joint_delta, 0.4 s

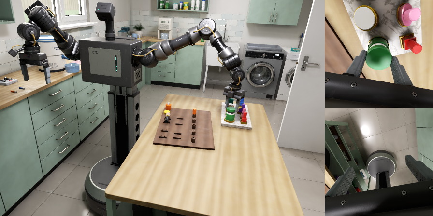R joints 132 -1 -127 67 -75 53 151, 585 -93 324, 0 0 -100, 0 -100 0, 110. L joints 24 126 -87 91 -32 31 47, 59 782 105, 0 0 -100, 45 89 0, 53. Torso joints 728. Base. Camera 1441 753 665, -88 -25 -40, -29 96 3

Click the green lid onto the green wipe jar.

R500500500501500500500500 L510485486500507484503490 B500500500
